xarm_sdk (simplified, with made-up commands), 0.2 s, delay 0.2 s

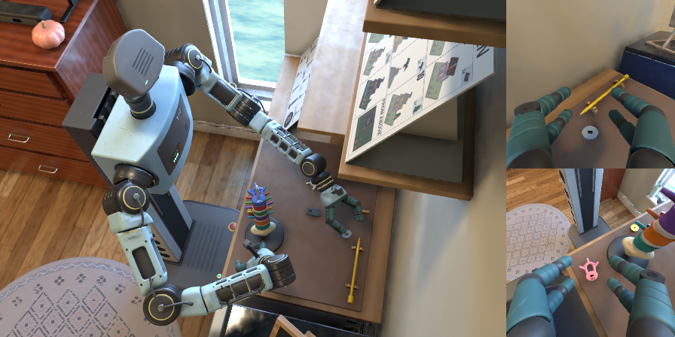R 369 -225 928, -51 30 -81, 50 87 0, 49, tips 19 -33 131, 19 32 131, -19 32 131, -19 -33 131. L 645 -24 874, 66 -64 -39, -69 -72 0, 55, tips 19 36 131, 19 -35 131, -19 -35 131, -19 36 131. Base. Camera 589 -631 2257, -19 47 -87, 97 24 -8
right.set_servo_cartesian([369.3, -224.9, 927.7, 179.7, -36.1, 150.1])
right.set_gripper_position(373)
right.move_thumb(19.0, -32.8, 131.0)
right.move_index(18.6, 32.4, 130.9)
right.move_middle(-18.6, 32.4, 131.0)
right.move_ring(-18.6, -32.5, 131.2)
left.set_servo_cartesian([644.8, -23.9, 873.6, -179.5, -66.9, -44.3])
left.set_gripper_position(417)
left.move_thumb(18.6, 35.6, 131.2)
left.move_index(18.6, -35.3, 131.2)
left.move_middle(-18.6, -35.2, 131.2)
left.move_ring(-18.6, 35.6, 131.4)
base.move(0.0, 0.0, 0.0)

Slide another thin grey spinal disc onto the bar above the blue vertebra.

right.set_servo_cartesian([369.7, -224.6, 896.5, 179.7, -36.1, 150.1])
right.set_gripper_position(374)
right.move_index(18.6, 32.6, 131.0)
right.move_middle(-18.6, 32.1, 131.0)
right.move_ring(-18.6, -32.1, 130.6)
left.set_servo_cartesian([645.4, -24.3, 842.1, -179.5, -66.9, -44.3])
left.set_gripper_position(418)
left.move_thumb(18.6, 35.7, 131.2)
left.move_index(18.6, -35.5, 131.2)
left.move_middle(-18.6, -34.7, 131.5)
left.move_ring(-18.6, 35.8, 131.4)
base.move(0.0, -0.1, 0.0)
